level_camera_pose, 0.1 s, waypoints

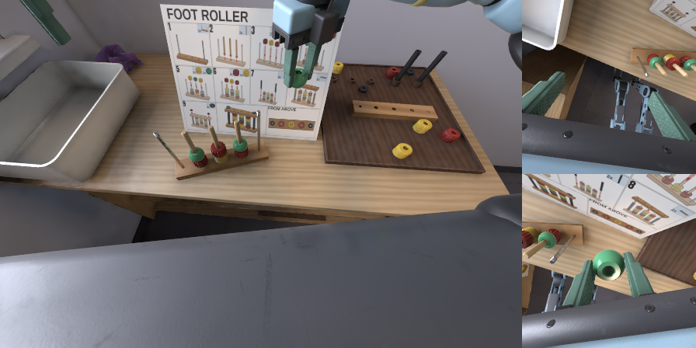R 77 228 344, 0 100 0, 86 0 52, 38. L -328 118 264, 1 100 -9, 100 0 10, 110. Base. Head -6 63. Camera 1203, 0 89 46, 100 0 0
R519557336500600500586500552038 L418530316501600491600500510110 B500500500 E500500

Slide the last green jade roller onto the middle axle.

R505557330500600500585500553032 L418529316501600491600500510110 E501499
